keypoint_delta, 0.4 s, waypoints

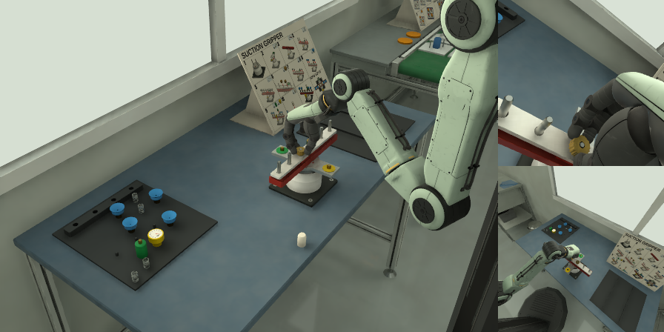R 139 768 1178, 0 100 -1, -71 0 70, 14, tips 9 41 146, 31 70 148, 8 78 150, -13 52 68. Base. Camera 916, 0 57 82, 100 1 0

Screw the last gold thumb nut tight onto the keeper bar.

R502500501481500506516500496t518531488i497489496m498477490r500501500 B500500500
